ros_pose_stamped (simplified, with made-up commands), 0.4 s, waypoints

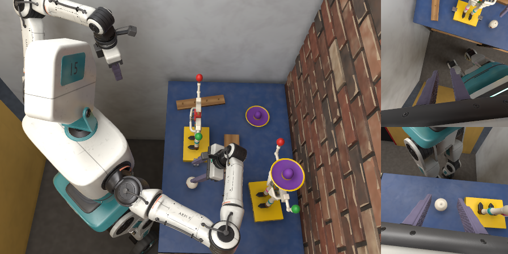R 302 -278 171, -33 40 -86, 77 63 0, 66. L 301 119 456, -1 0 -100, -39 -92 0, 30. Base. Camera -40 -561 1474, 33 30 -90, 69 -72 1
right_pose: {position: {x: 0.3015, y: -0.2778, z: 0.1706}, orientation: {x: -0.413, y: -0.870, z: -0.116, w: 0.243}}
right_gripper: {position: 0.0659}
left_pose: {position: {x: 0.3014, y: 0.1186, z: 0.4562}, orientation: {x: 0.980, y: -0.201, z: -0.002, w: 0.002}}
left_gripper: {position: 0.0297}
base: {forward: 0.0000, left: 0.0000, turn_left: 0.000}

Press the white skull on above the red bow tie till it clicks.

right_pose: {position: {x: 0.2938, y: -0.2741, z: 0.1057}, orientation: {x: -0.349, y: -0.885, z: -0.114, w: 0.286}}
left_pose: {position: {x: 0.3014, y: 0.1185, z: 0.4560}, orientation: {x: 0.980, y: -0.201, z: -0.002, w: 0.002}}
base: {forward: -0.0001, left: 0.0000, turn_left: 0.000}
